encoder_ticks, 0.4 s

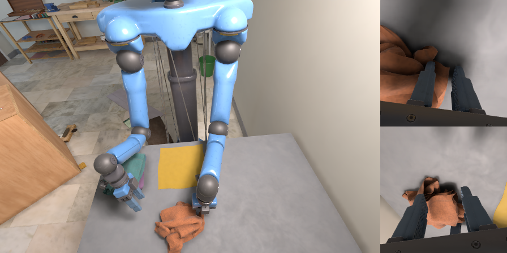R joints 11 17 110 24 -109 -92, 562 -219 909, 32 34 -88, -94 1 -34, 50. L joints -17 28 78 6 -101 18, 587 36 815, 5 -12 -99, 1 99 -12, 27. Torso joints 621. Base. Camera 842 20 1643, -68 0 -73, 7 100 -6
2172,2238,3294,2327,813,996,50,1853,2368,2938,2113,895,2252,27,621,0,0,2048

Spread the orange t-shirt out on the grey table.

2173,2239,3292,2327,813,995,50,1849,2369,2928,2119,905,2257,13,621,0,0,2048
